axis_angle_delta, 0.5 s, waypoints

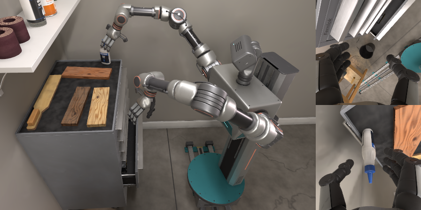R 643 -634 1101, 41 -28 -87, 56 83 0, 67, tips 0 -43 145, 23 42 147, 0 42 147, -23 42 147. L 555 -64 962, 32 3 -95, -89 -35 -31, 84, tips 0 52 145, 23 -50 147, 0 -50 147, -23 -50 147. Base. Camera 702 728 1770, -21 -71 -67, -96 27 2

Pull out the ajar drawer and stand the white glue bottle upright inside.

right position: 2.6 -1.6 -5.5; rotation: -0.35 -0.94 -0.04 0.1; gripper: 5.3; thumb: 0.0 0.8 0.0; index: 0.0 -0.8 0.0; middle: 0.0 -0.8 0.0; ring: 0.0 -0.8 0.0
left position: -0.7 -0.8 -6.6; rotation: 0.16 -0.20 -0.97 21.2; gripper: 8.4; thumb: 0.0 0.0 0.0; index: 0.0 0.0 0.0; middle: 0.0 0.0 0.0; ring: 0.0 0.0 0.0
base: 0.0 0.0 0.0
